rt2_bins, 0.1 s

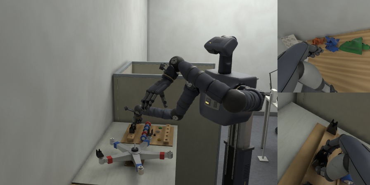R 257 -772 815, 19 -13 -97, -56 -83 0, 25, tips 15 26 124, 25 66 125, 6 66 125, -10 40 59, -21 40 54. L 546 95 1280, 0 0 -100, -100 0 0, 96, tips 15 12 123, 21 -106 124, 4 -106 125, -13 -107 122, -28 -104 102. Base. Camera 1134 1150 1672, -42 -87 -26, -90 43 0

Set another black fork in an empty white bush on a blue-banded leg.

0 128 128 132 128 128 128 229 128 128 128 128 128 128 128 128 128 128 128 128 128 128 128 128 128 128 128 128 128 0 128 128 128 128 128 128 128 128 128 128 128 128 128 128 128 128 128 128
